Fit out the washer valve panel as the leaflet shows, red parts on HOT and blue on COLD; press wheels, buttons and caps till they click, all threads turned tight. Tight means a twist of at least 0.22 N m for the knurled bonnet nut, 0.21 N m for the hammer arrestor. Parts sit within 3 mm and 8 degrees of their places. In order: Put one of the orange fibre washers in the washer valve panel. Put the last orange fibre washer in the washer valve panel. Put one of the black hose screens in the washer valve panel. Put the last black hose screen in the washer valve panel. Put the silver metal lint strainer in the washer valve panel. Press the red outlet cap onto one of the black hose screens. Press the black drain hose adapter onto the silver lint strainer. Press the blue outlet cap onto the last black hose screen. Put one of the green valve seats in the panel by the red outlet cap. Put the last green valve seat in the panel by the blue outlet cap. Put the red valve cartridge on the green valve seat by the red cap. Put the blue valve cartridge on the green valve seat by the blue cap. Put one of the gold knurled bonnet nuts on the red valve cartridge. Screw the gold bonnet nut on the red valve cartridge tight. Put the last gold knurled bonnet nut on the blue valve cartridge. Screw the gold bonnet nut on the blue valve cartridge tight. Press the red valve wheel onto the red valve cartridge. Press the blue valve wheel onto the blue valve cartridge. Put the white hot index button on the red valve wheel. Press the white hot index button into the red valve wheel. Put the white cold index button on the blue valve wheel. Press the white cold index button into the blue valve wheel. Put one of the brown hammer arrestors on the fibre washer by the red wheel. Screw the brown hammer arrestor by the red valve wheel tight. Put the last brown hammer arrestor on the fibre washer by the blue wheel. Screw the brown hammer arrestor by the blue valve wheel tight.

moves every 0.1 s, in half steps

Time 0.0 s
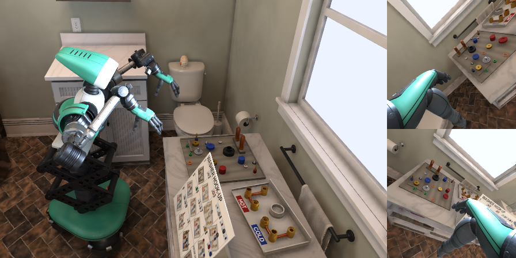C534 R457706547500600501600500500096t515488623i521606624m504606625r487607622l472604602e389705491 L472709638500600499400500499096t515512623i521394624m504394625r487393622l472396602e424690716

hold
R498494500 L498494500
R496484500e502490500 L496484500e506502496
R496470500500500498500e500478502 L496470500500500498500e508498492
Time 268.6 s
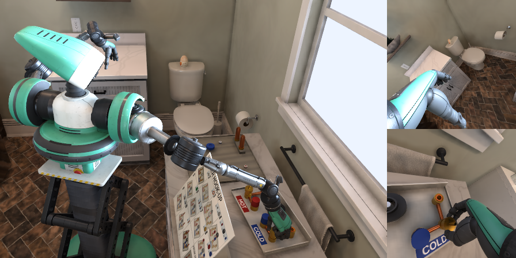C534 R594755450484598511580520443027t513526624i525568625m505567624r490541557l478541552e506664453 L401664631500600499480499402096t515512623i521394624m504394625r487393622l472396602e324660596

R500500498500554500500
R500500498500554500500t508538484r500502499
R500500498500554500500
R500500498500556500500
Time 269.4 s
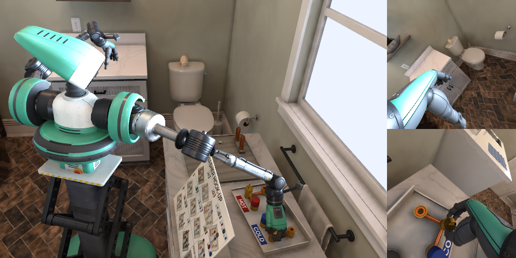C534 R594755451498598520513520403027t513526624i525567625m506567624r490543556l478542551e514665465 L401664631500600499480499402096t515512623i521394624m504394625r487393622l472396602e324660596

R498500498500554500500t509538483
R498500498500554500500
R498500498500548500500
R500500500500538500500
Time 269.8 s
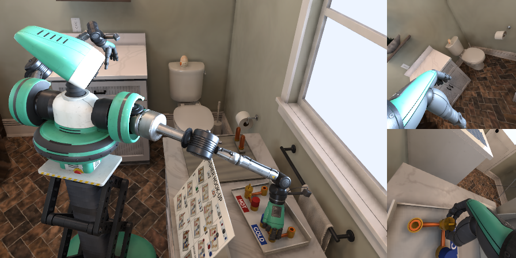C534 R594755451506598519476520405026t512526624i525567625m506567624r490543556l478542551e518670472 L401664632500600499480499402096t515512623i521394624m504394625r487393622l472396602e324660596

R500500500500524500500t511538483i496482493
hold
hold
R500498498502502500500t513538483i496482494e500508496
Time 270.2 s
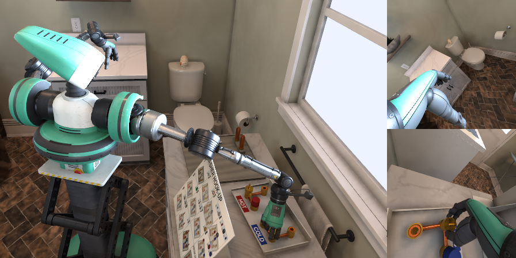C534 R594755451508598518467520408026t511526624i525567625m506567624r490543556l478542551e519672475 L401664631500600499480499402096t515512623i521394624m504394625r487393622l472396602e324660596

R500498498502508500500e496524494
R502498500502516500500e494538506
R500498500502516500500t514538483
R498500500
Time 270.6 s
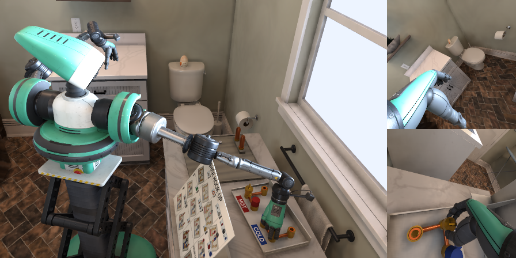C534 R594755451509598518459520411026t512526624i525567625m506568625r490543556l478542551e519677476 L401664631500600499480499402096t515512623i521394624m504394625r487393622l472396602e324660596

hold
hold
Rt512535486i496483495m499484494
Rt505517496i498492498m500493498
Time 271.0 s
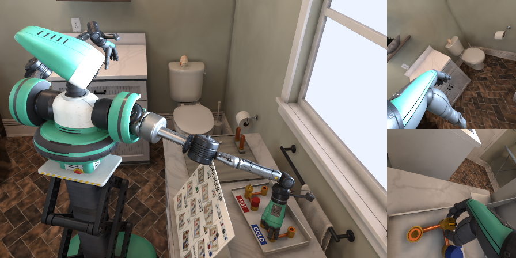C534 R594755451509598517459520411027t514526624i525567625m506568625r490543556l478542551e519678476 L401664631500600499480499402096t515512623i521394624m504394625r487393622l472396602e324660596

Rt499500500i501500500m501500500
Rt499499500i501501500m501501500
Rt500499500i500502500m500502500
Rt501499500i499503500m500502500
